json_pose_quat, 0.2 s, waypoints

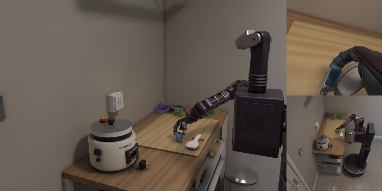R 441 -276 58, 17 30 -94, 87 -49 0, 41, tips 13 11 105, 20 64 105, 5 64 105, -8 34 54, -18 33 49. Base. Camera 20 975 588, 44 -87 -22, -89 -45 -3
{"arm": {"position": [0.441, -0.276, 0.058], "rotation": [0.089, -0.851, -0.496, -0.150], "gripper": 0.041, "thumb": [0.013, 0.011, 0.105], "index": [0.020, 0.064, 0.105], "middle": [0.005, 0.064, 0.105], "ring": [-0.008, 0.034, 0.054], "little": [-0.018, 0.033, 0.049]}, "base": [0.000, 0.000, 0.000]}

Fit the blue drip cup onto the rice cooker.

{"arm": {"gripper": 0.025, "thumb": [0.015, 0.034, 0.100], "index": [0.019, 0.052, 0.103], "middle": [0.005, 0.053, 0.102], "ring": [-0.008, 0.034, 0.052], "little": [-0.017, 0.033, 0.047]}}
